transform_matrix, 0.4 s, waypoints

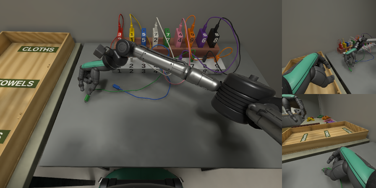R 432 205 50, -55 35 -76, 52 85 2, 7, tips 15 31 124, 16 62 125, 6 44 74, -10 40 66, -22 39 60. L 343 398 193, 16 -55 -82, -96 11 -26, 13, tips 15 -28 124, 15 -67 125, 6 -44 74, -10 -40 66, -21 -39 59. Base. Head 0 48. Camera 141 0 461, 55 0 -83, 0 -100 0
right matrix: -0.654 0.521 -0.548 0.432 0.384 0.853 0.353 0.205 0.652 0.020 -0.758 0.050; gripper: 0.007; thumb: 0.015 0.031 0.124; index: 0.016 0.062 0.125; middle: 0.006 0.044 0.074; ring: -0.010 0.040 0.066; little: -0.022 0.039 0.060
left matrix: -0.236 -0.958 0.163 0.343 -0.827 0.111 -0.551 0.398 0.510 -0.265 -0.819 0.193; gripper: 0.013; thumb: 0.015 -0.028 0.124; index: 0.015 -0.067 0.125; middle: 0.006 -0.044 0.074; ring: -0.010 -0.040 0.066; little: -0.021 -0.039 0.059
base: 0.000 0.000 0.000
head: -0.001 0.836

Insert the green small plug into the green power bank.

right matrix: -0.713 0.280 -0.643 0.435 0.213 0.960 0.183 0.207 0.669 -0.006 -0.744 0.036; gripper: 0.008; thumb: 0.015 0.030 0.124; index: 0.015 0.062 0.125; ring: -0.010 0.041 0.066; little: -0.021 0.039 0.060
left matrix: -0.237 -0.958 0.163 0.342 -0.827 0.111 -0.551 0.398 0.510 -0.265 -0.818 0.193; gripper: 0.012; index: 0.015 -0.066 0.125; ring: -0.010 -0.040 0.065
head: -0.003 0.833
